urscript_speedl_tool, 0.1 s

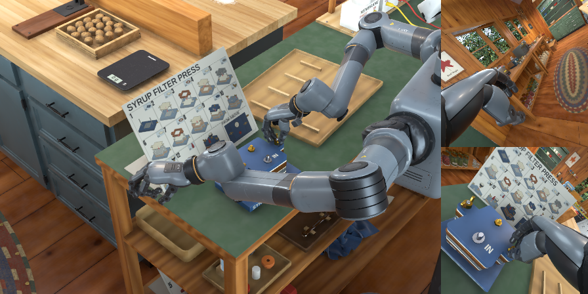R 136 1165 1397, 1 100 0, -81 1 59, 12, tips 16 37 125, 25 67 124, 6 63 126, -13 41 67. L -193 1027 1037, -44 90 1, 89 44 -9, 46, tips 17 -15 124, 26 -78 125, 6 -78 125, -13 -40 67. Base. Camera 1294, -2 65 76, 100 3 0

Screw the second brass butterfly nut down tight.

speedl(in_tool([0.005, 0.005, 0.000, 0.03, -0.02, 0.72]), a=5) # right
rq_move(255) # right
set_thumb([0.000, 0.000, 0.000]) # right
set_index([0.000, 0.000, 0.000]) # right
set_middle([0.000, 0.000, 0.000]) # right
set_ring([0.000, 0.000, 0.000]) # right
speedl(in_tool([0.000, 0.000, 0.000, 0.00, 0.00, 0.00]), a=5) # left
rq_move(132) # left
set_thumb([0.000, 0.000, 0.000]) # left
set_index([0.000, 0.000, 0.000]) # left
set_middle([0.000, 0.000, 0.000]) # left
set_ring([0.000, 0.000, 0.000]) # left
set_base([0.000, 0.000, 0.00])
